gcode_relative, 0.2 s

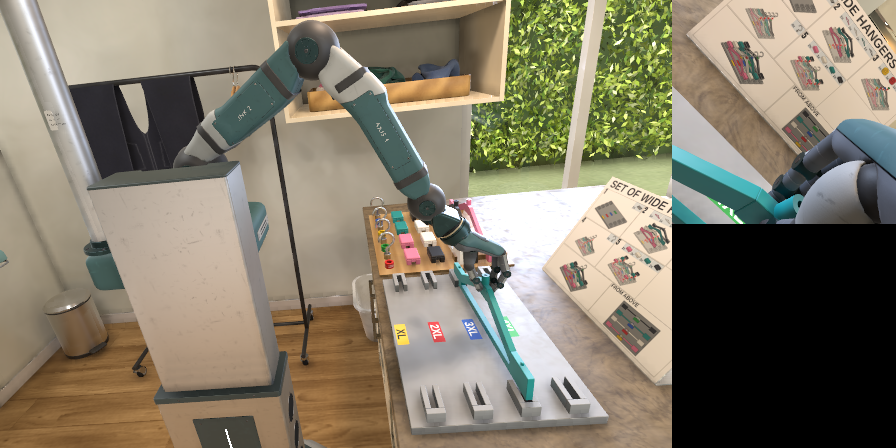R -24 -589 131, -11 -5 -99, -3 -100 5, 8, tips 15 35 124, 21 57 126, 4 59 125. Base. Camera -720 -319 603, 92 5 -39, 1 -99 -10

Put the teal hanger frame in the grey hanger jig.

G91 G1 X-1.9 Y-0.1 Z-6.5 A0.0 B0.0 C0.0 S0.0
